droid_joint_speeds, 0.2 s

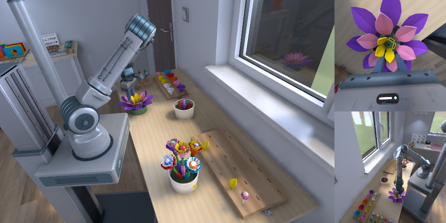R joints -35 52 57 115 -58 48 -37, 147 447 64, -4 0 -100, -31 -95 2, 32. Torso joints 518. Base. Camera 410 -601 704, -4 81 -59, 100 -1 -9

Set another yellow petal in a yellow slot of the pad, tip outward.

[0.02, -0.02, 0.03, 0.00, 0.03, 0.02, -0.02, 0.71, 0.000, 0.000, 0.000, 0.00]
